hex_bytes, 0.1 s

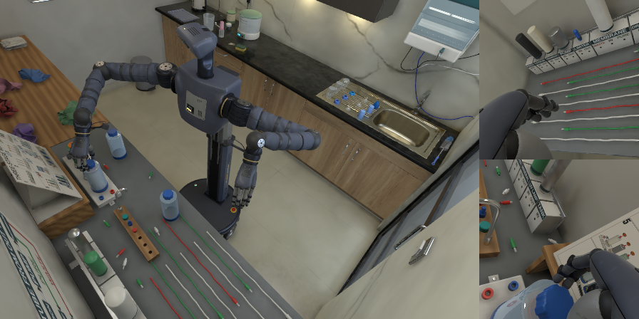R -605 1013 829, 0 100 0, -6 0 -100, 56, tips 15 11 124, 24 82 126, 6 82 125, -10 40 65, -21 40 58. L 90 868 612, 0 100 0, 25 0 97, 96, tips 15 12 123, 21 -106 124, 4 -106 125, -13 -107 122, -28 -104 102. Base. Camera 2079, 8 74 67, 99 -11 0

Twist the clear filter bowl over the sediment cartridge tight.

8037FD8018087F965A697800800800800800800800800800800800800800800800800800800800800800000800800800800800800800800800800800800800800800800800800
